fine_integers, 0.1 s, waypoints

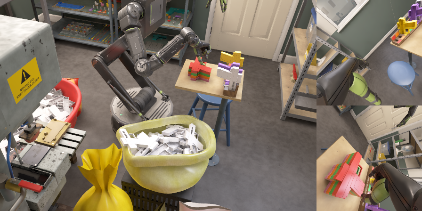R 481 -99 124, 47 -1 -88, 1 100 -1, 37, tips 15 11 125, 15 82 126, 6 44 74, -10 40 66, -21 39 59. L 366 340 261, 0 0 -100, -100 0 0, 96, tips 15 12 123, 21 -106 124, 4 -106 125, -13 -107 122, -28 -104 102. Base. Camera 899 -1493 975, -34 68 -65, 88 48 4
48087,-9930,12393,57,26466,-137,3670,1491,1116,12456,1480,8218,12556,627,4353,7376,-1002,3979,6558,-2107,3910,5926,36557,34027,26102,22207,-22195,-7,9600,1509,1199,12309,2108,-10565,12424,400,-10619,12530,-1252,-10690,12154,-2813,-10437,10222,0,0,0

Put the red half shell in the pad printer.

49771,-10043,9233,104,26497,-41,4014,1491,916,12456,1480,8518,12556,628,4395,7345,-1007,3981,6574,-2060,3890,5911,36564,34003,26108,22217,-22202,-11,9600,1509,1199,12309,2108,-10565,12424,400,-10619,12530,-1252,-10690,12154,-2813,-10437,10222,8,-9,-1
